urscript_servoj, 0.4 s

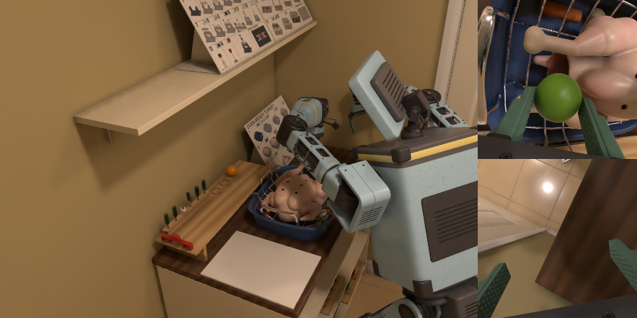R joints 127 17 -100 50 -73 110 -133, 593 -204 226, -27 -10 -96, 21 96 -16, 110. L joints 131 13 -107 70 -67 104 -87, 528 119 204, -24 25 -94, -59 73 34, 49. Torso joints 433. Base. Camera -855 936 1097, 82 -29 -49, -36 -93 -7
servoj([2.2158, 0.3005, -1.7394, 0.8738, -1.2697, 1.9231, -2.3275]) # right
rq_move(0) # right
servoj([2.2937, 0.2234, -1.8677, 1.2222, -1.1621, 1.8210, -1.5195]) # left
rq_move(141) # left
set_torso([0.433])
set_base([0.000, 0.000, 0.0000])

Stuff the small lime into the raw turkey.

servoj([2.2384, 0.2677, -1.8759, 1.3063, -1.2147, 1.7143, -1.4829]) # left
rq_move(146) # left
set_base([0.000, 0.000, -0.0001])
